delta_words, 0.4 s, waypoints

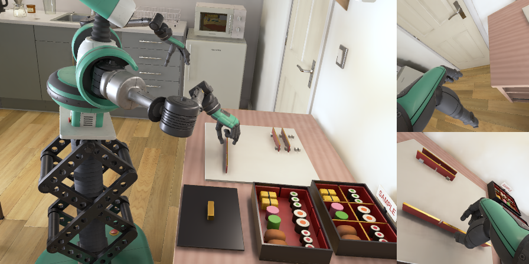R 156 621 1246, 7 100 -1, 98 -7 -16, 17, tips 15 25 124, 15 69 126, 7 44 74, -10 40 66, -21 39 59. L -70 478 1762, 0 100 0, -88 0 -48, 96, tips 15 12 123, 21 -106 124, 4 -106 125, -13 -107 122, -28 -104 102. Base. Camera 689, 3 43 90, 100 -7 0

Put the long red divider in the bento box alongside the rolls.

R down 26 close 8t500505500i500493500m500500500r500500500l501500500 L right 0 B500500500
